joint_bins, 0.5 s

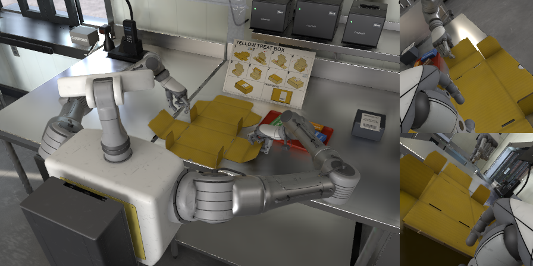R joints 56 57 -57 88 122 -48 -58, 678 -182 25, 6 31 -95, 18 93 31, 16, tips 16 28 122, 17 74 124, 7 47 80, -11 43 71. L joints 57 50 -37 97 98 -81 -37, 656 183 127, 0 0 -100, -5 100 0, 10, tips 18 -45 126, 16 -96 129, 6 -48 99, -11 -42 81. Torso joints 734. Base. Camera -410 -446 973, 70 34 -62, 43 -90 -1

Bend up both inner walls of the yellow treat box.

128 128 128 128 128 128 128 40 128 128 128 128 128 128 128 128 128 128 128 128 128 128 128 128 128 128 128 96 133 103 111 138 102 111 128 57 114 122 43 133 128 128 128 128
